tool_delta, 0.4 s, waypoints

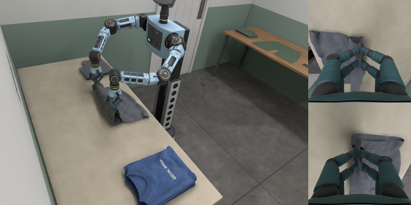R -346 1021 1437, 0 100 0, 84 0 55, 0, tips 18 -11 128, 19 5 126, -19 8 128, -19 -8 128. L -153 942 1078, -1 100 0, -84 -1 -54, 0, tips 19 10 128, 19 -6 127, -19 -8 128, -19 8 128. Base. Camera 1148, 7 64 77, 99 -12 0

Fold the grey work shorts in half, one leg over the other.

R499513504505500500500t500526484i500468474m500464471r500536471 L502478504497500500499t500474484i500534473m500537470r500464471
